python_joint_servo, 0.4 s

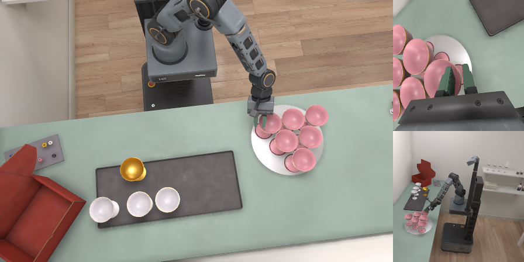R joints -51 27 114 104 -32 134, 449 324 118, 67 1 -74, -23 -94 -23, 19. Torso joints 472. Base. Camera 741 37 1165, -26 3 -96, 11 99 0
arm.servo_j([-0.884, 0.479, 1.984, 1.820, -0.551, 2.346])
arm.gripper.move(0.019)
torso.move(0.472)
base.move(0.000, 0.000, 0.000)

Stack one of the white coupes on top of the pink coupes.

arm.servo_j([-0.889, 0.446, 2.003, 1.839, -0.552, 2.320])
arm.gripper.move(0.020)
